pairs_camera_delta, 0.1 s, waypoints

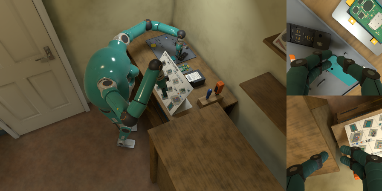R 131 -19 1283, 29 56 78, -12 -78 61, 22, tips 0 -20 145, 12 19 146, -12 19 147. L 313 -362 1942, 2 57 82, -46 73 -50, 8, tips 0 13 145, 12 -12 147, -12 -12 147. Base. Camera 2275, -3 -58 -82

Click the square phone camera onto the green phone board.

R: position x=+0 y=+0 z=+0 rotation rx=-0.4 ry=+0.1 rz=-0.1 grip=-1 thumb thumb_x=+0 thumb_y=+0 thumb_z=+0 index index_x=+0 index_y=-1 index_z=+0 middle middle_x=+0 middle_y=+0 middle_z=+0 | L: position x=-8 y=-50 z=+36 rotation rx=-0.4 ry=-15.4 rz=-22.0 grip=+1 thumb thumb_x=+0 thumb_y=+0 thumb_z=+0 index index_x=+0 index_y=-1 index_z=+0 middle middle_x=+0 middle_y=-1 middle_z=+0 | base forward=+0 left=+0 turn_left=+0.0
